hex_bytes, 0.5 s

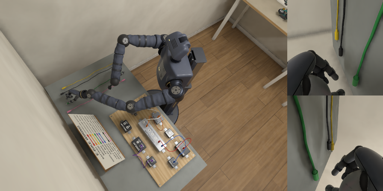R -17 1400 913, 62 56 54, -64 -3 77, 10, tips 15 29 124, 16 65 125, 6 43 74, -10 40 66, -22 39 59. L -412 1399 610, -67 56 -48, 60 2 -80, 10, tips 15 -29 124, 15 -65 125, 7 -43 74, -10 -40 66, -21 -39 60. Base. Camera 1448, 11 89 44, 99 -12 0

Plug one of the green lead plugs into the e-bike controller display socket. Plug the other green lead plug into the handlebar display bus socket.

9627FC8F880E7E981EE5580080080080080080080080080080080080080080080095A80D90982680481CE64800800800800800800800800800800800800800800800800800800
